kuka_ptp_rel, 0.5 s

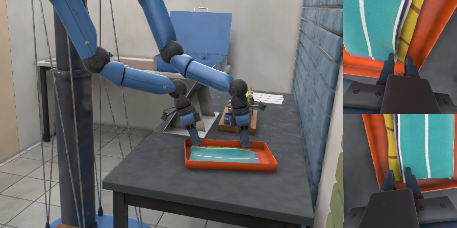R joints -51 17 60 -6 -55 16, 423 179 48, 30 23 -93, 61 -79 0, 24. L joints 7 20 57 -7 -67 -147, 575 297 49, 17 13 -98, -61 79 0, 24. Torso joints 837. Base. Camera 1186 -946 568, -60 75 -29, 77 63 4

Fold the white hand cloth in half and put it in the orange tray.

L: PTP_REL {A1 -0.01, A2 0.30, A3 -0.53, A4 -0.02, A5 0.24, A6 0.04}
